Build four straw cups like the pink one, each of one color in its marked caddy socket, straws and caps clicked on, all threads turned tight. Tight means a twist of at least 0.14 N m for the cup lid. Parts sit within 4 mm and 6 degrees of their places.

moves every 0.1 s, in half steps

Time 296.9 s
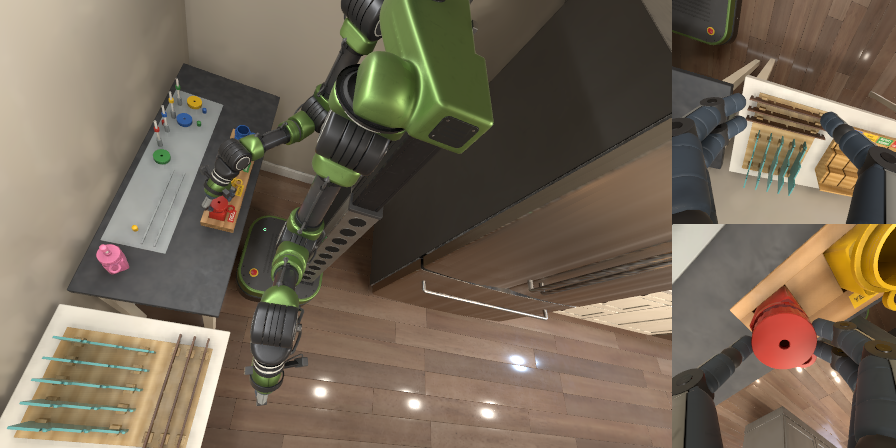C559 R483763387504600503565495576052t500464645i512533647m488534646e557704456 L523705253500600500507500400070t500544646i512457647m488457647e541703335

hold
hold
R503500503500498500500t500507499i500495499m500495499
Rt500502500i500498500m500498500
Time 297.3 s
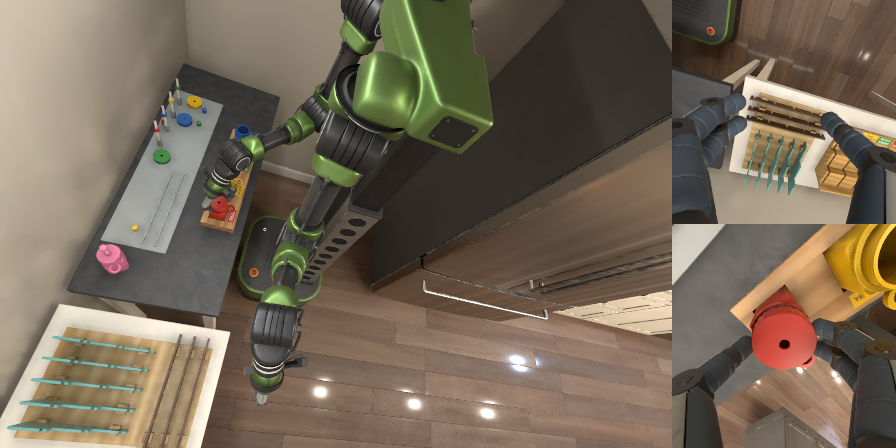C559 R483763387504600503565495576052t500464645i512533647m488534646e557704456 L522705253500600500507500400070t500544646i512457647m488457647e541703335

R503500503500498500500t500499500i500501500m500501500
R501500504500492500500t500498500i500502500m500502500
R503500503502460499500t500497500i500504500m500504500
R503498501500424500500
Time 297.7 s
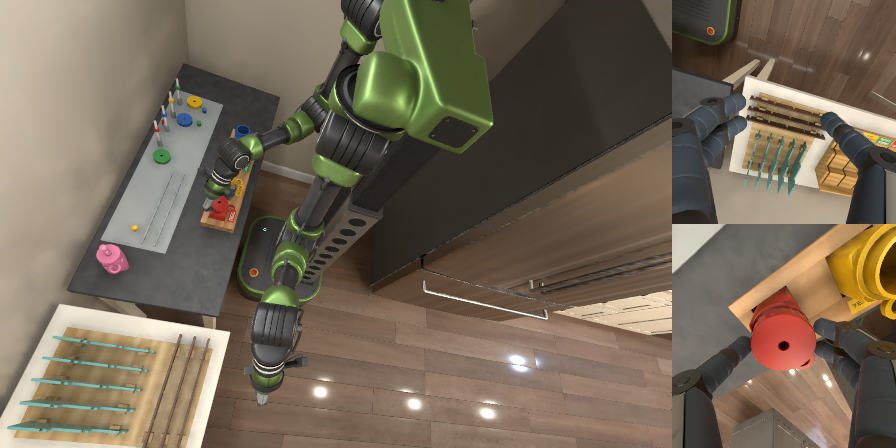C559 R484764387504600505553494584058t500461645i512536647m488536646e557704456 L523705253500600500507500400070t500544646i512457647m488457647e542703335

R503498501500396500500t500498500
R503498501498382501500
R502496499498374501500t500501500i500502500m500501500
R502498499498372501500t500501500
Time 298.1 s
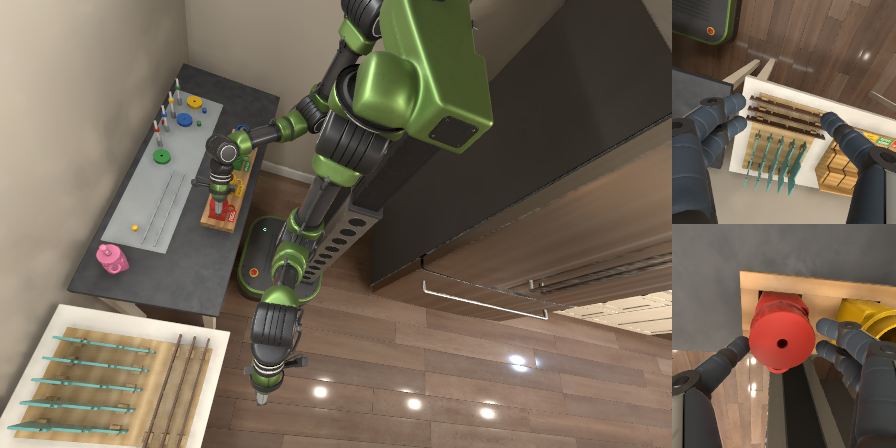C559 R484763387499600506484494599060t500460645i512538647m488538646e552703453 L522705253500600500507500400070t500544646i512457647m488457647e542703335

R500496500497372499500i500501500
R501498502497372499500
R503496501499372498500t500499500
R503498501500380500500
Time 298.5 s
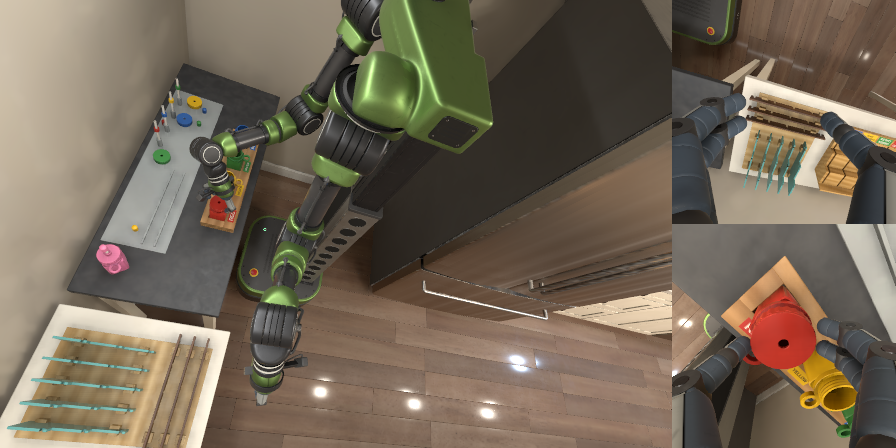C559 R484763387496600503419495559061t500460645i512539647m488538646e543701447 L522705253500600500507500400070t500544646i512457647m488457647e542703335

R503498501499416498500
hold
R503498503
hold
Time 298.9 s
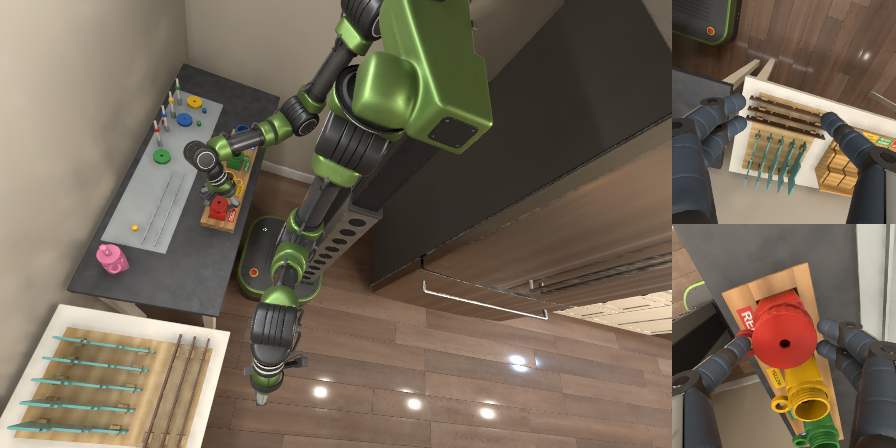C559 R484763387496600502406496535061t500460645i512539647m488538646e539699444 L522705253500600500507500400070t500544646i512457647m488457647e542703335

hold
Rt500504500i500496500m500496500
R502498499501502502500t500505500i500495500m500495500
Rt500505500i500495500
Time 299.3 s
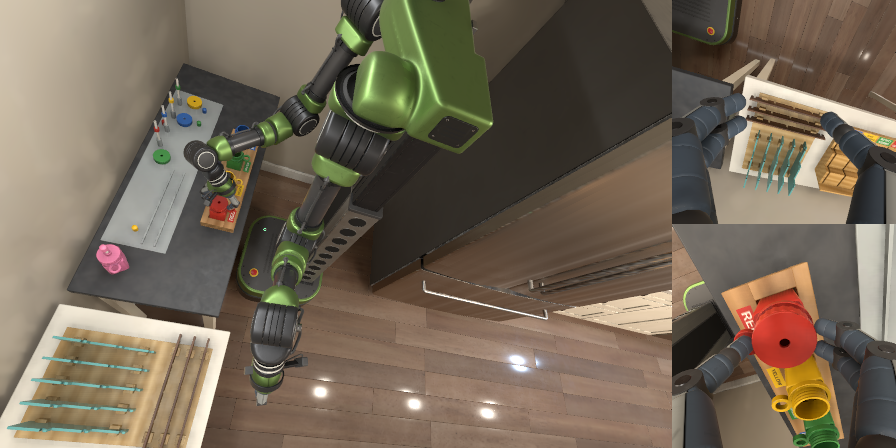C559 R484763387496600502407495535055t500463645i512535647m488535646e539699444 L522705253500600500507500400070t500544646i512457647m488457647e542703335

Rt500505500i500495500m500495500
R501500504500502500500t500501500i500499500m500499500
R501500504500510500500t500504500i500497500m500497500
R501500502500540500500t500507499i500494499m500494499
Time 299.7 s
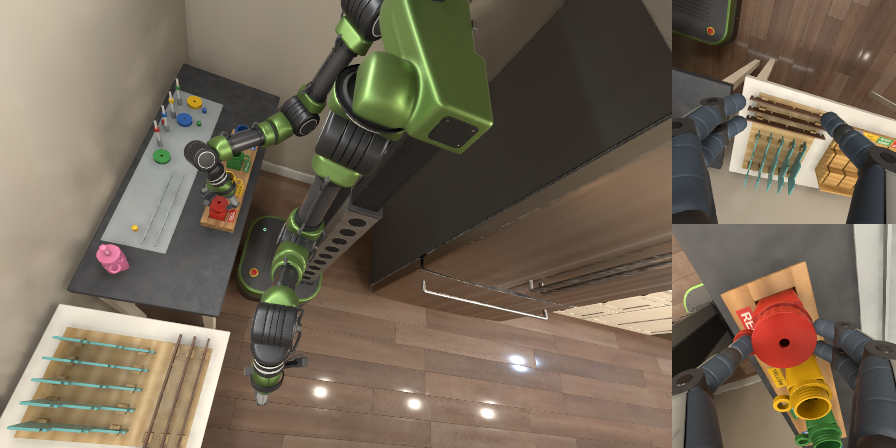C559 R484763387496600502408495539053t500464645i512535647m488534647e539699444 L522705253500600500507500400070t500544646i512457647m488457647e542703335

R503500501500574500500t500509499i500493499
R503500501500602500500t500510499i500492499m500493499
R503500501500618500500m500493499
R503500501500624500500
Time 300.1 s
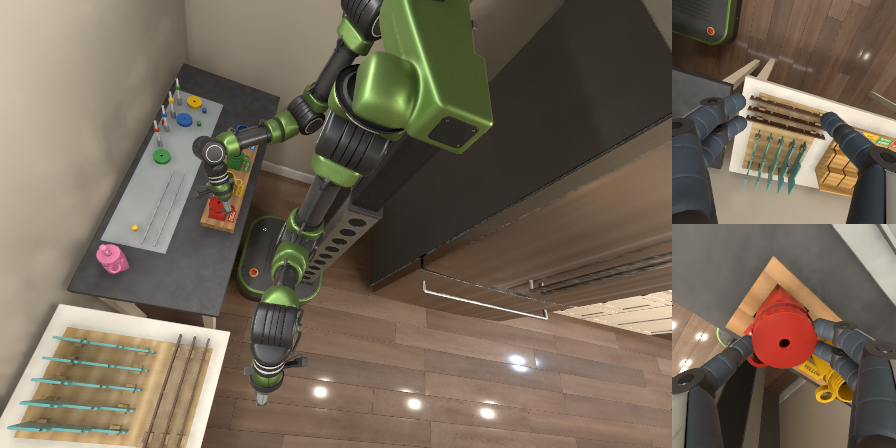C559 R484763387498600505448495585051t500465645i512534647m488533646e545702449 L523705253500600500507500400070t500544646i512457647m488457647e542703335

R501500502501628502500
R501502502499628503500
R501502504499628503500
R501502504501628502500
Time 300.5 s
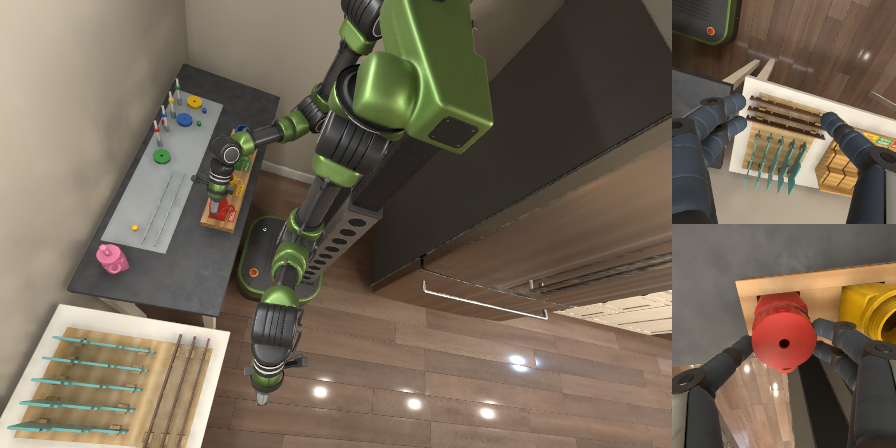C559 R484763387502600505524494597051t500465645i512534647m488533646e553704454 L523705253500600500507500400070t500544646i512457647m488457647e542703335

R501500504501620502500
R501500502499582503500
R501500502499542503500
hold
